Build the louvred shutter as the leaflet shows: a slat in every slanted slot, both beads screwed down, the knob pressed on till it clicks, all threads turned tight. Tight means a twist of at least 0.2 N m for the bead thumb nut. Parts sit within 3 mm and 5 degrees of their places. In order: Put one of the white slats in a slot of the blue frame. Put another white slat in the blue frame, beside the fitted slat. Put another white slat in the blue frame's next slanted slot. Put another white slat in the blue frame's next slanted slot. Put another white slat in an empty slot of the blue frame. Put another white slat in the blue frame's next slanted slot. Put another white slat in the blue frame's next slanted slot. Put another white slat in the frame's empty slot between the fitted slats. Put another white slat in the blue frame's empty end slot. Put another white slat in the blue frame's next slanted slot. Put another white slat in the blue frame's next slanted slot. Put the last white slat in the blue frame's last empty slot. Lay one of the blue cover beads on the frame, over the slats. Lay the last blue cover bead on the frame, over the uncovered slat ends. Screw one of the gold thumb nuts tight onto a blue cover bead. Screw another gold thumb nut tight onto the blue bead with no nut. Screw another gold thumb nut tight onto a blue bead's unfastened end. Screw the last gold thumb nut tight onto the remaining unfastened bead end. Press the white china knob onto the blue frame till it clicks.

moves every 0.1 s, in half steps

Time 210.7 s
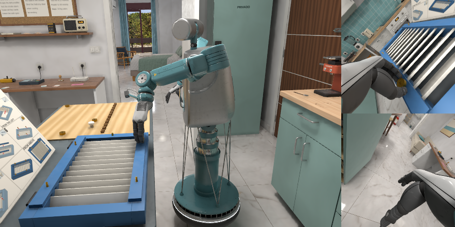C520 R506642714508600499401508514096t515488623i521606624m504606625e560534742 L471603463499600500500500600025t515474624i521433625m504434625e541534479

L502502500500496498500i500503500m500505500e496508497
L502502500500544498500i500503500m500505500
L502500500500580500500i500503500m499500500
L500500502502600500500i500504500m500499500
L500500502502606500500t501496499i500501499m500502499
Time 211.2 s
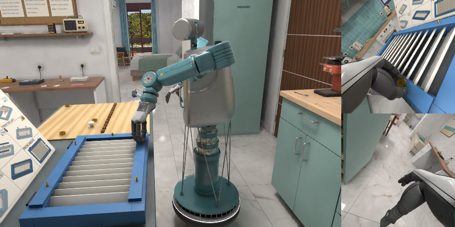C520 R506642714508600499401508514096t515488623i521606624m504606625e560534742 L471604462500600500541500591023t515475624i521436625m504438625e550530483

L502500502502602500500t501488498i500506498m500505499
L502500502500584500500t502482495i500511496m500507497
L500500502500568502500t501483495i500513496m501507497
L500500500502558502500i499514496m501508497
L500498500502556500500
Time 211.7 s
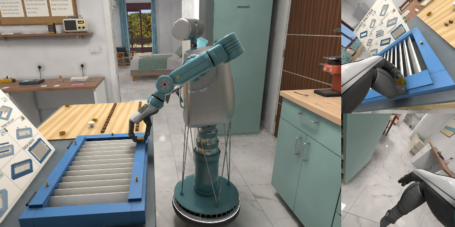C520 R506642714508600499401508514096t515488623i521606624m504606625e560534742 L471604462500600500591500541018t516470623i522435625m504439625e556524488

L500498500500560500500
L500500500500566500500
L500500500500570500500
L502500502500584500500
L502498502500600500500
